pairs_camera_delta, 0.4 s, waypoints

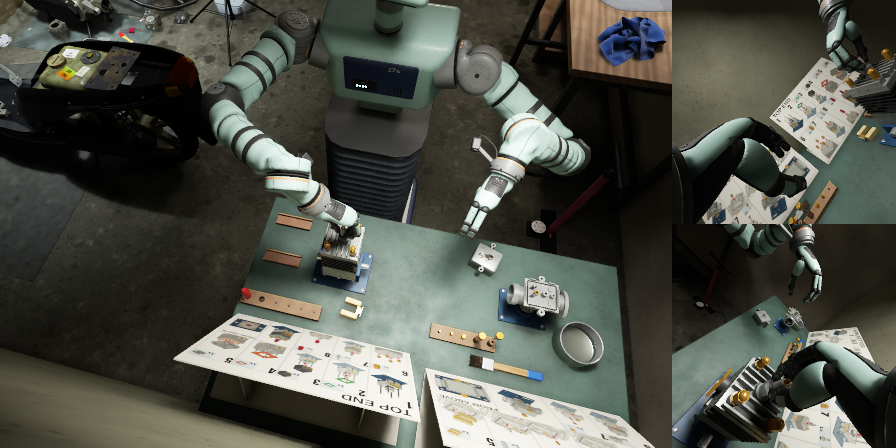R 14 13 837, 1 46 89, 95 27 -15, 8, tips 13 29 104, 20 50 105, 5 50 105. L 271 4 814, -21 75 63, 46 -49 74, 37, tips 12 -14 105, 17 -64 105, 4 -64 106. Base. Camera 969, -1 -46 -89

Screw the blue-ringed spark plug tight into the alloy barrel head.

R: position x=+2 y=+0 z=+0 rotation rx=-0.2 ry=+6.5 rz=+12.4 grip=-5 thumb thumb_x=+0 thumb_y=-2 thumb_z=+0 index index_x=+0 index_y=-7 index_z=+0 middle middle_x=+0 middle_y=-6 middle_z=+0 | L: position x=+1 y=+0 z=+0 grip=-1 thumb thumb_x=+0 thumb_y=+0 thumb_z=+0 index index_x=+0 index_y=+0 index_z=+0 middle middle_x=+0 middle_y=+0 middle_z=+0 | base forward=+0 left=+0 turn_left=+0.0
